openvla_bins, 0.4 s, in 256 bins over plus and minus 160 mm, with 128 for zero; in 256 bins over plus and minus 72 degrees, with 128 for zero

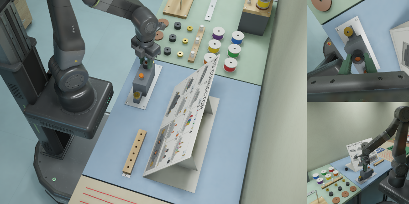R -29 -156 1400, 0 56 83, 77 53 -35, 30. Base. Camera 1188, 0 -56 -83

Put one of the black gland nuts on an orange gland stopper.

128 128 128 128 174 197 0 128 128 128
